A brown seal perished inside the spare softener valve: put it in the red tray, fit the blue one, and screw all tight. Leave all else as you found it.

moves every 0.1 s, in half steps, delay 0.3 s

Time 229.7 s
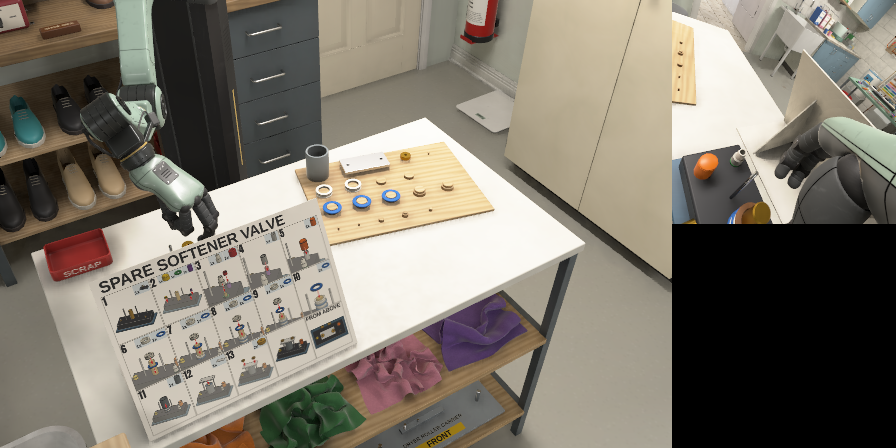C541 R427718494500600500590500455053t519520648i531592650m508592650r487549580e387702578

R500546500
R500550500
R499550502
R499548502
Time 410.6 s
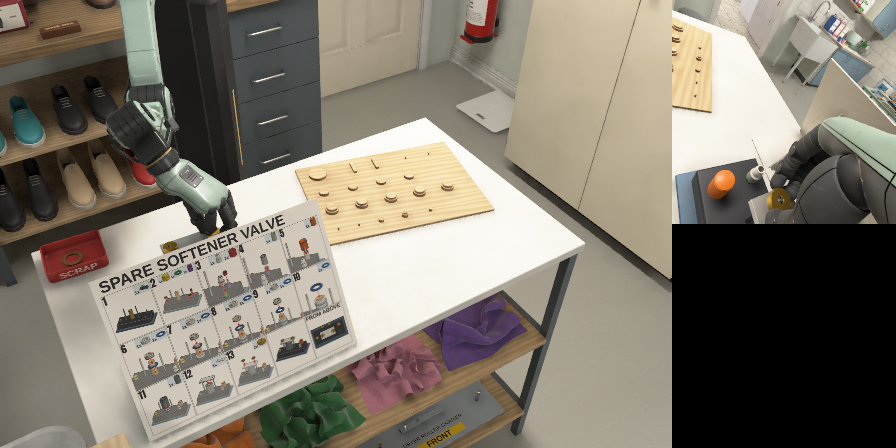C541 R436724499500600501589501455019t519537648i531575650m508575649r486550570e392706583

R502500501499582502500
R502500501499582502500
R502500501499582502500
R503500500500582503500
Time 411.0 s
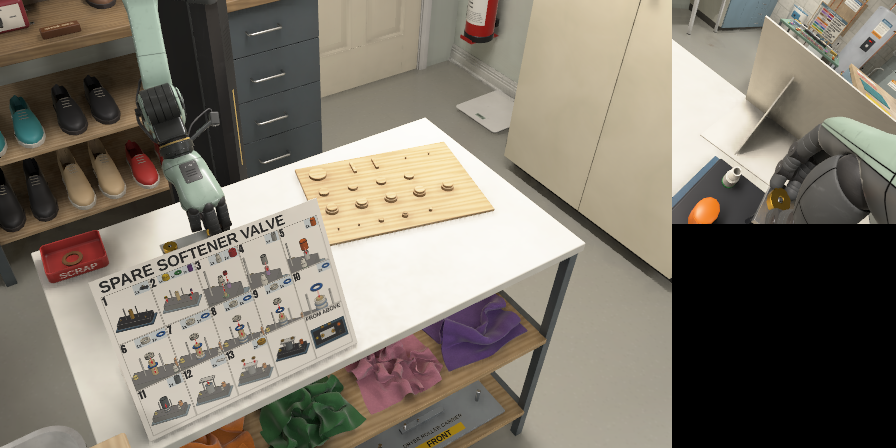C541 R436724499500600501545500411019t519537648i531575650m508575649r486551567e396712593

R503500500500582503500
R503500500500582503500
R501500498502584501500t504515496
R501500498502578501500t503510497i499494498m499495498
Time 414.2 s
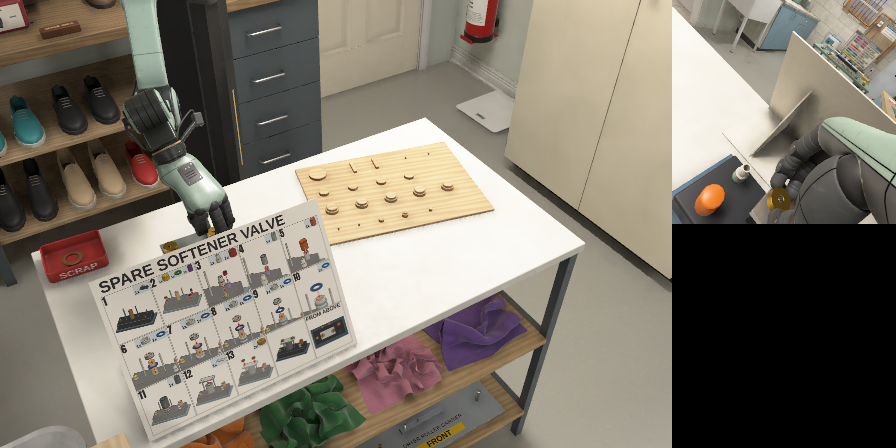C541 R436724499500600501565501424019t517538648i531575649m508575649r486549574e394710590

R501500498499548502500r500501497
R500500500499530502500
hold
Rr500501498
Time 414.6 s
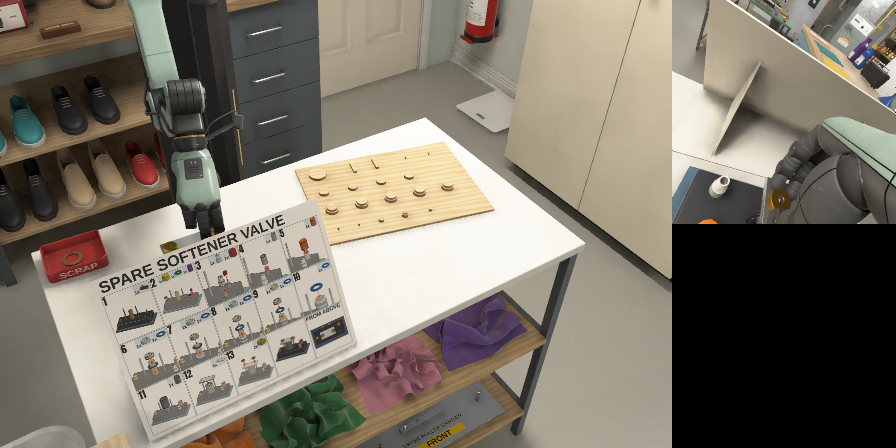C541 R437724499501600500512500401018t517537648i531574649m508575650r486550571e400713596

hold
hold
R500500500500524500500
R500500500500546500500t507515496r500501500
R500500500500548500500
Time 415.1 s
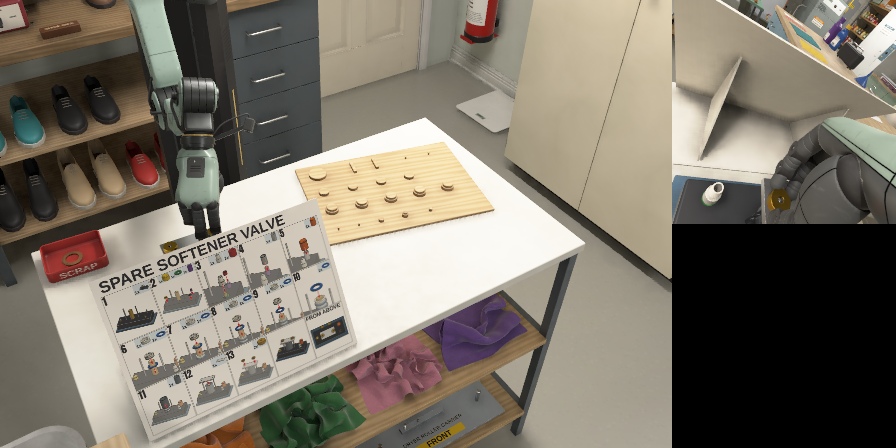C541 R437724500500600500500500400018t517538648i531574649m508576650r486551567e402712596

R501500498500538500500
R500500500502522501500
Rt509515495
hold
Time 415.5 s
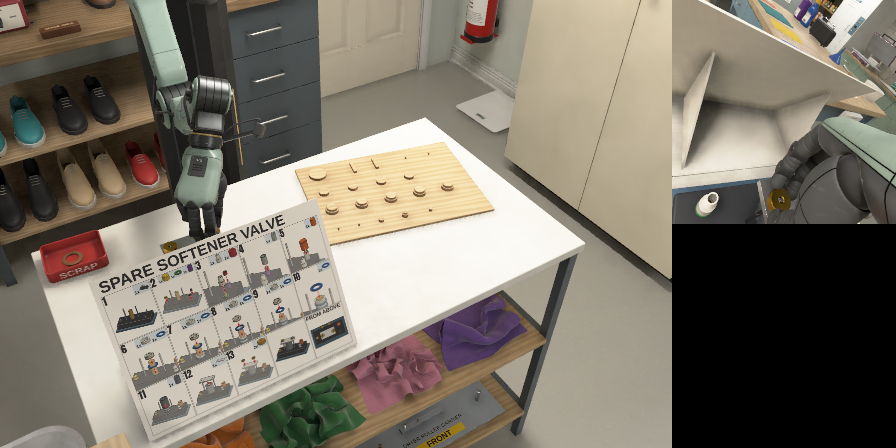C541 R437724500500600500474500403018t517538648i531575649m508576650r486552567e405711596

hold
R498500499500528500500
R500500497500554500500
R501500498500552500500
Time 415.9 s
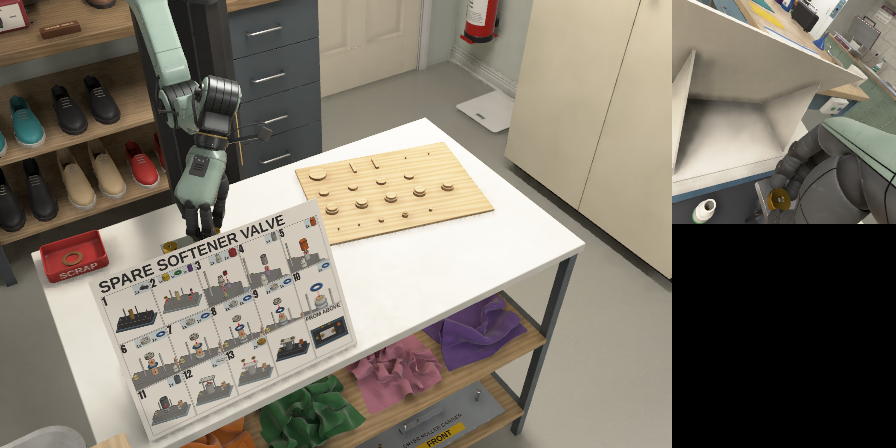C541 R437724500500600500465500406018t517538648i531575649m508576650r486552567e407710595

R504498498500540500500
R501498498500522500500
hold
R500500500500502500500
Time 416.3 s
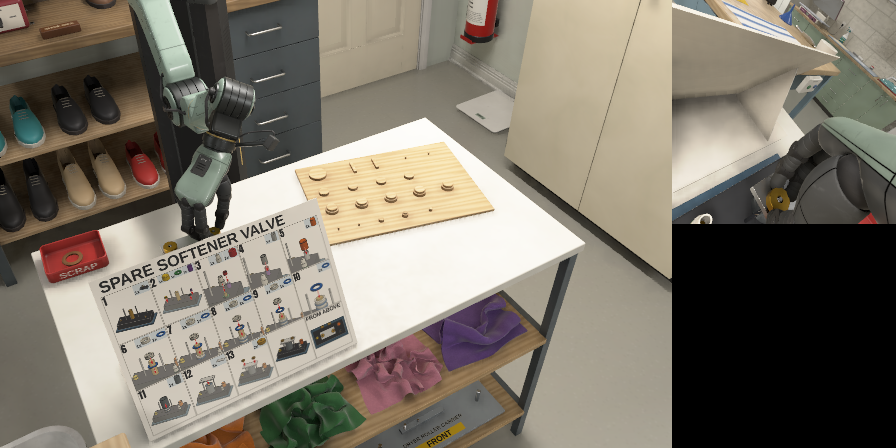C541 R437724500500600500440500420018t520537648i531575650m508574649r486552567e411707592

R500500500
hold
Rt504512497i499495498m500494497
R500498500t501504499i499498499m500498499
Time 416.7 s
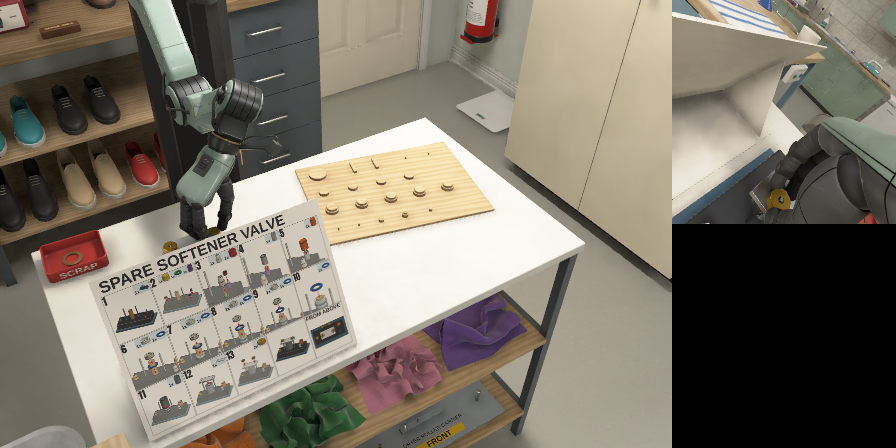C541 R437724499501600500433500426019t520537648i531575649m508575650r486552567e413705591

Rt500499500i500501500m500501500
hold
Rt501499500i500501500m500501500
Ri500501500m500501500
Rt501497500i500503500m500503500
Rt500493500i500508500m500508500r500498503
R500490500t499492500m500507500r500497507
R500472500t499495500r500497508
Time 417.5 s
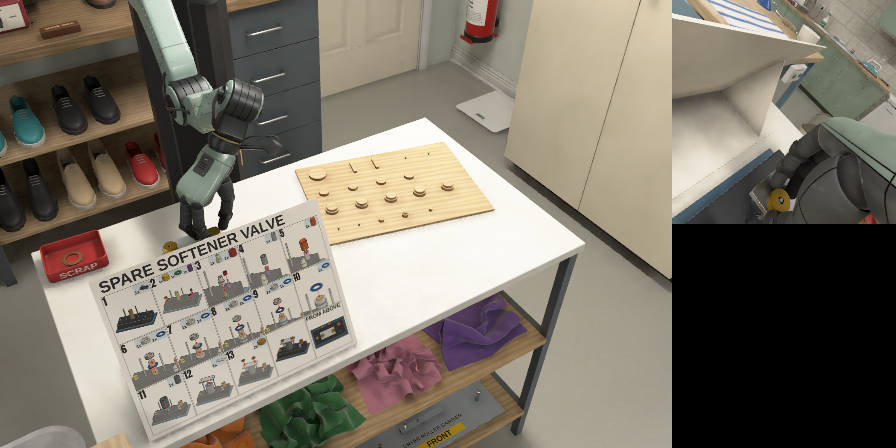C541 R437724499500600500432500426023t520535648i531577649m508577650r486552567e413705590

R496464499502492501500r500498508
R493472497500478500500t500500501r500499506
R488484493500470500500
R483492492500466500500
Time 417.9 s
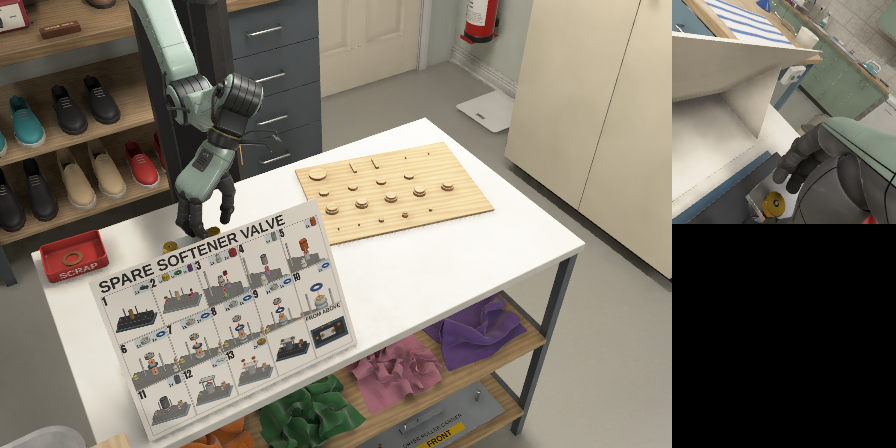C541 R437720499500600500433500426038t520527648i531584649m508585650r486549574e414704590

R479496491500464500500
R480498489500464500500r500500501
R480500489498466499500
R482502491498466499500
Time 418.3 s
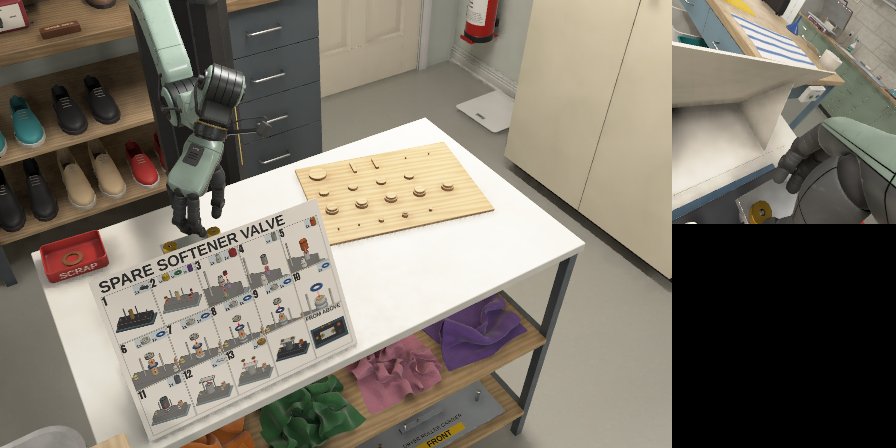C541 R434717498500600500453500412038t520527649i531584649m508585650r486548579e410705590

R482500491500466500500
R479500491500466500500
R479502491500464500500
R482502491501464498500
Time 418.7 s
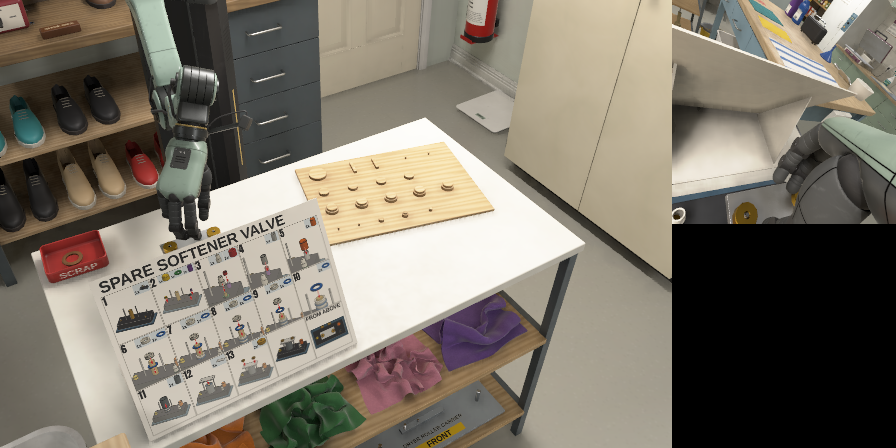C541 R430717495500600500478500402038t520528649i531584649m508585650r486548580e404708591

R482502488500466497500
R480502489498466499500
R479502491500466500500
R480502489500466500500
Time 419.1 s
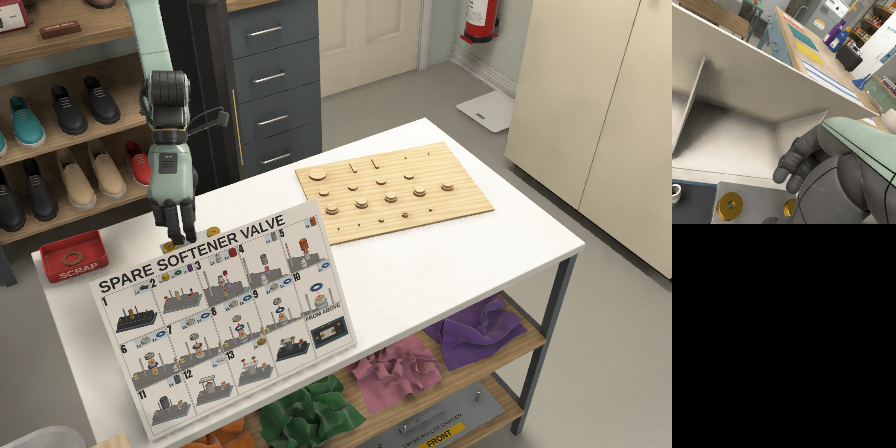C541 R426717493500600500506500400038t520528649i531584649m508585650r486548580e398709590

R480504489501466498500
R482504491501466498500
R482504491498466499500
R482504491498466499500
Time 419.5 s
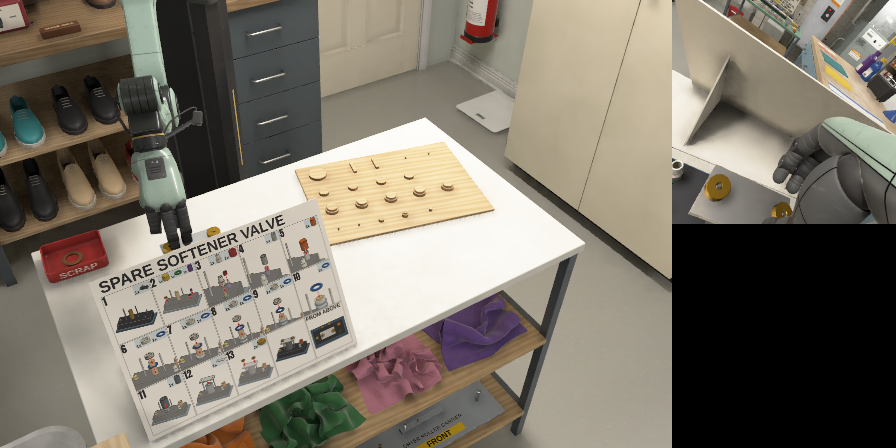C541 R421718491499600500532500405038t520528649i531584649m508585650r486548580e392709588

R485502493501474498500
R491500495501488498500
hold
hold
